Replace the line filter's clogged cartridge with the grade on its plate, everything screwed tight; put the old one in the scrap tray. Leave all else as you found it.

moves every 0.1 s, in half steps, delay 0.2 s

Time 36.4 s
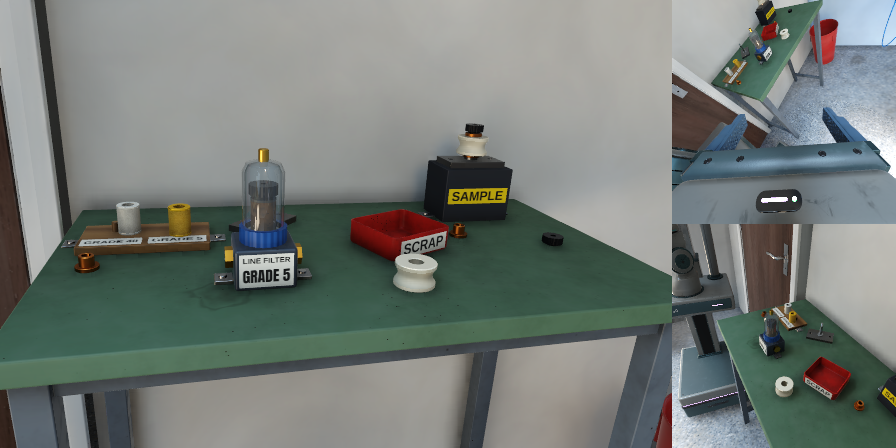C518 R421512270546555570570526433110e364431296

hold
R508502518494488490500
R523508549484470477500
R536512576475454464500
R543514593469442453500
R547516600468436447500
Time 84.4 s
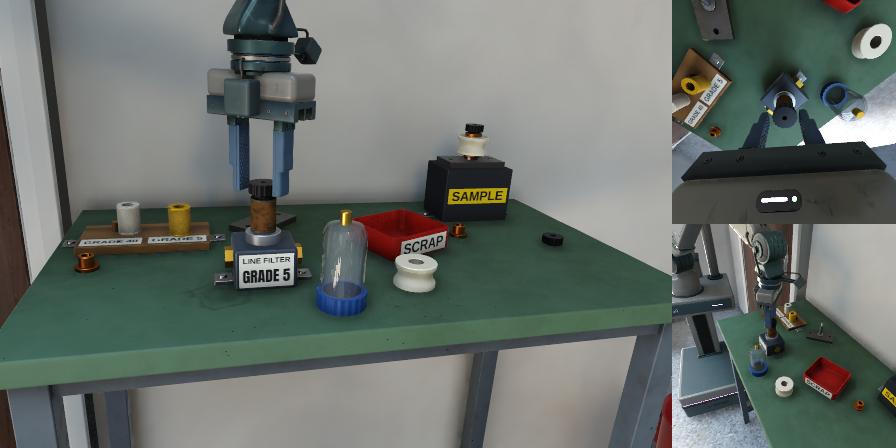C518 R482542394499600499586500448042e408459353

R500500500500508500460
R498500501500500500490
R500500500500498500490
R500500500500498500490
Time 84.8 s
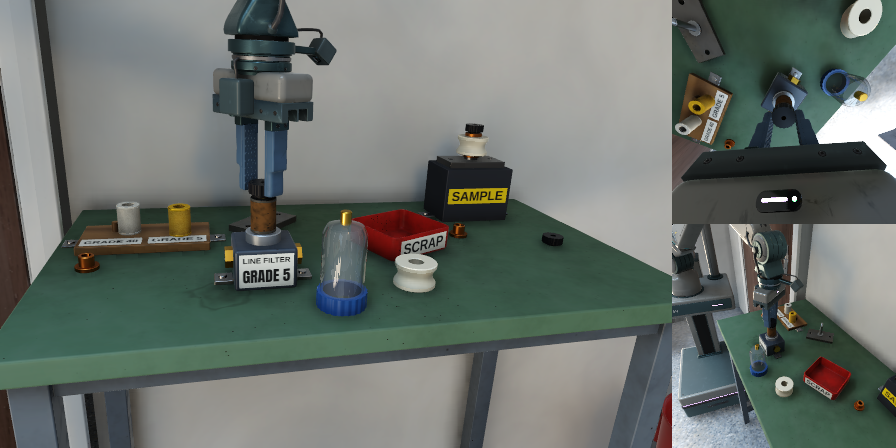C518 R482542394499600500576500435031e407459354

hold
hold
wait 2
R498500501500452500500
R498500501500402500500
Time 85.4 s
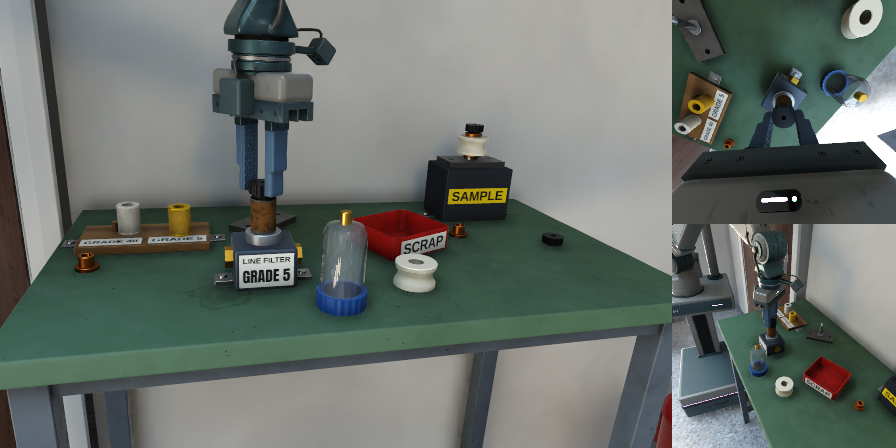C518 R482542394499600500577500436031e407459354

R498500501500380500500
R497500502501378502500
R495500503501378502500
R492500502501378502500
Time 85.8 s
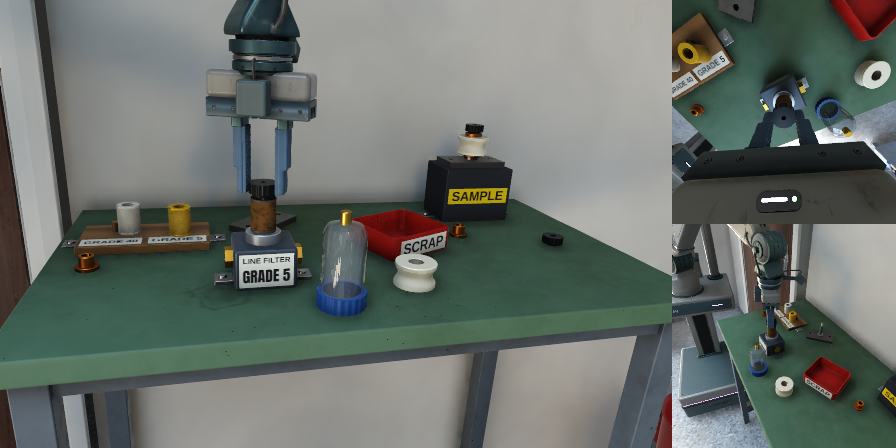C518 R483542393500600499600500497031e409458351

R492500502501378502500
R489500501499378503500
R489500501499378503500
R487500501499378503500
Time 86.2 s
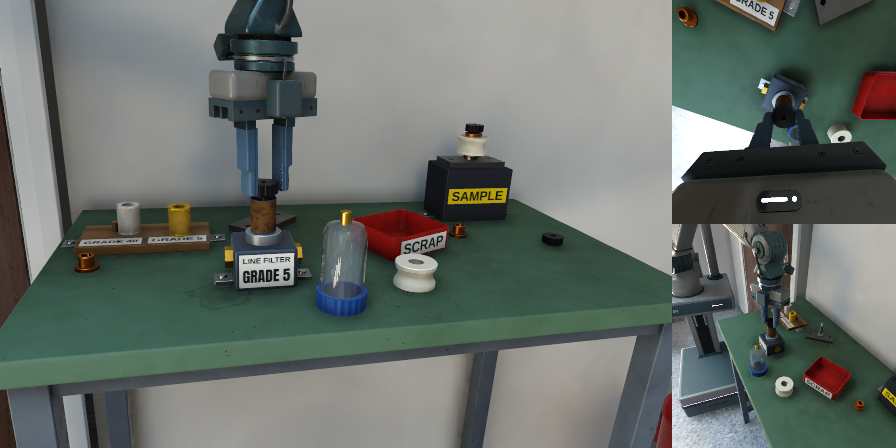C518 R483542394500600500566500575031e413458346

R486500499498376504500
R485500497498376504500
R485500497498378504500e523506471
R485500494496378505500
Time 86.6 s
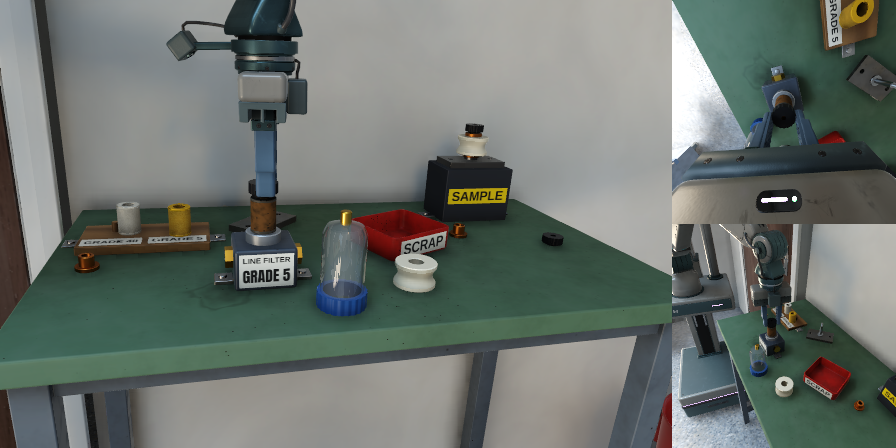C518 R484542394501600501482500598031e416458342

R485500494496378505500
R487500494497378502500
R488500491497378502500
R488500491497378502500
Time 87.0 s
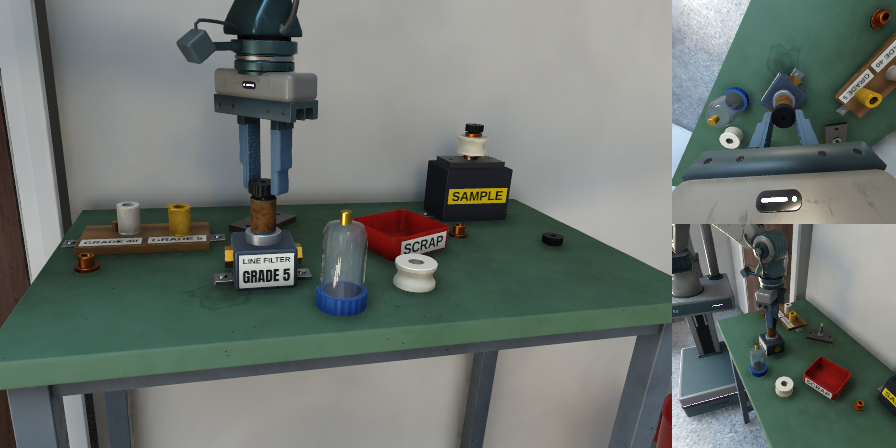C518 R483541395500600501413500549031e420460336

R491500492497380502500
R492500491497380502500
R493500492497378499500
R495500491497378499500
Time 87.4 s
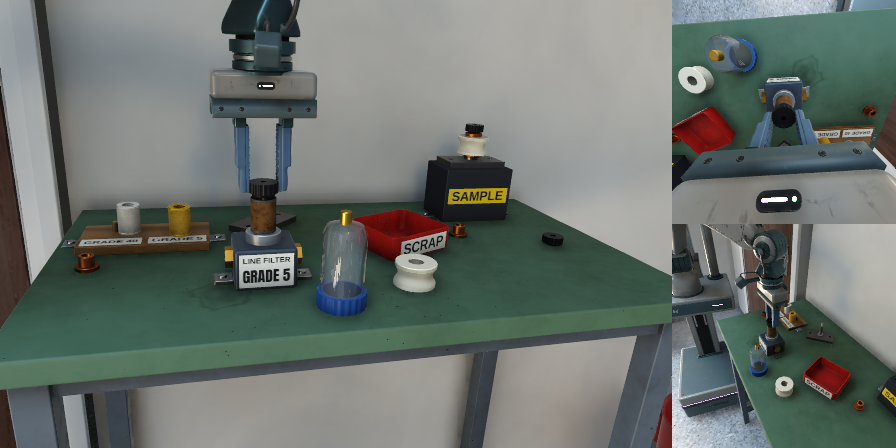C518 R482541395500600501407500463031e424462332

R496500493497378499500
R497500495498378501500
R498500497498378501500
R499500498500388500500
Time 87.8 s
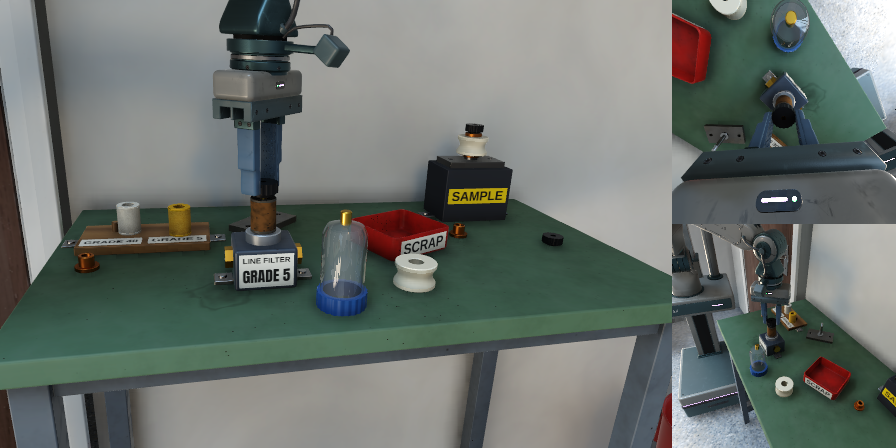C518 R482541394500600500470500405031e428464327

R498500501500430500500
R498500501500472500500
hold
hold
